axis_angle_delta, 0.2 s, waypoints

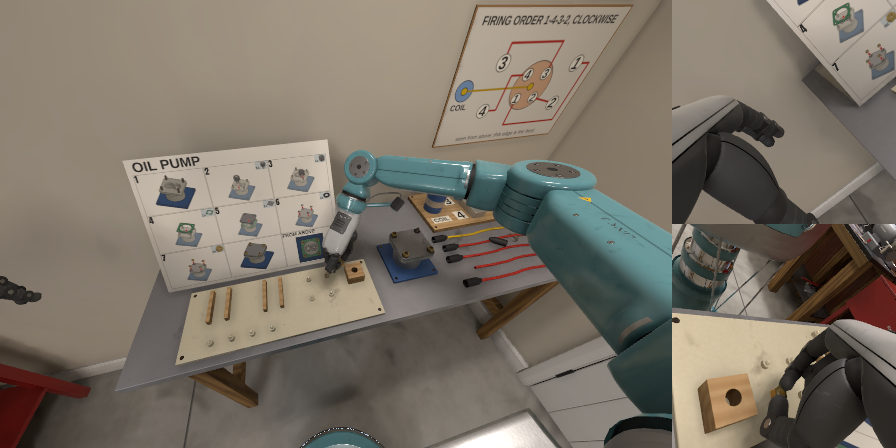R 470 -105 44, 1 0 -100, -64 77 -1, 2, tips 18 34 106, 19 57 108, 7 45 62. L 399 410 150, 0 0 -100, -100 0 0, 96, tips 15 12 123, 21 -106 124, 4 -106 125. Base. Head -14 44. Camera 170 -20 480, 69 -18 -70, -25 -97 0

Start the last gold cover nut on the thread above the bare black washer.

right position: 0.9 -5.0 2.6; rotation: 0.00 0.00 -1.00 17.5; gripper: 0.0; thumb: 0.0 0.3 -0.2; index: 0.1 -0.5 -0.3; middle: 0.0 0.0 0.0
left position: 0.0 0.0 0.0; rotation: 0.95 -0.30 0.04 0.1
